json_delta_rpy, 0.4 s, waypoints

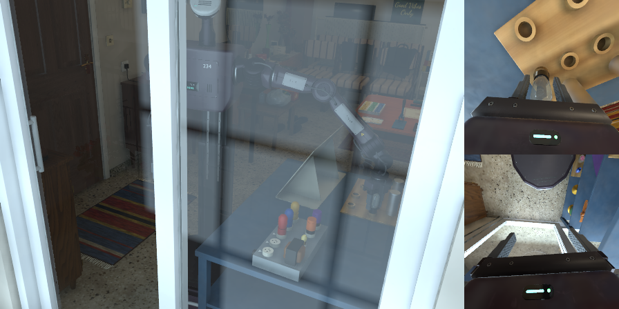R 373 -43 126, 0 0 -100, 0 100 0, 110. L 162 786 53, 0 0 -100, -72 69 0, 48. Base. Camera 1858 671 961, -88 -26 -40, -30 95 3

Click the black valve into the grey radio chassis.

{"right": {"position": {"x": 0.7, "y": -0.1, "z": -0.2}, "rotation": {"roll": 0.1, "pitch": -0.1, "yaw": 0.0}}, "left": {"position": {"x": -0.1, "y": 0.0, "z": 0.0}, "rotation": {"roll": 0.1, "pitch": -0.1, "yaw": 0.0}, "grip": 0.00}, "base": {"forward": 0.1, "left": -0.3, "turn_left": 0.0}}
